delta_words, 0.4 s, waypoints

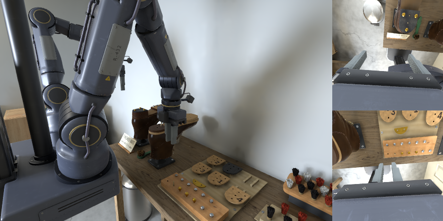R 17 277 598, 0 100 0, 62 0 -78, 21. L -270 133 977, 0 100 0, 63 0 -78, 110. Base. Camera 473, 0 27 96, 100 0 0

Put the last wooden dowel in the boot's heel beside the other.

R right 9 down 88 near 36 tipaway 0 L right 0 tipaway 0 B500500500
